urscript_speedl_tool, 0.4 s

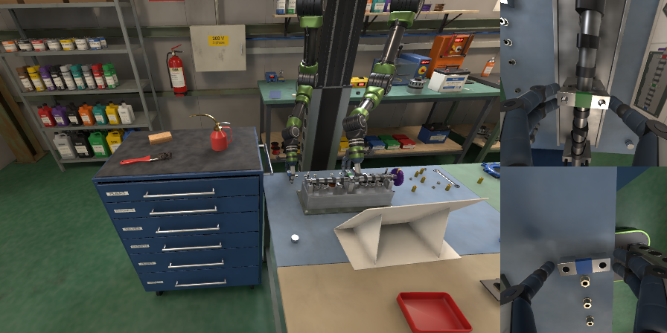R 211 785 1086, 1 100 3, -5 -3 100, 86, tips 0 -52 146, 12 51 147, -12 50 147. L 444 646 884, 0 100 0, 6 0 -100, 65, tips 0 41 140, 12 -41 144, -12 -41 142. Base. Camera 802, -1 56 83, 100 2 0

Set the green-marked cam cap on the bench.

speedl(in_tool([0.000, 0.000, 0.000, 0.00, 0.00, 0.00]), a=5) # right
rq_move(80) # right
set_thumb([0.000, 0.000, 0.000]) # right
set_index([0.000, 0.000, 0.000]) # right
set_middle([0.000, 0.000, 0.000]) # right
speedl(in_tool([0.002, 0.000, -0.096, 0.00, 0.00, 0.00]), a=5) # left
rq_move(153) # left
set_thumb([0.000, 0.000, 0.000]) # left
set_index([0.000, 0.000, 0.000]) # left
set_middle([0.000, 0.000, 0.000]) # left
set_base([0.000, 0.000, 0.000])
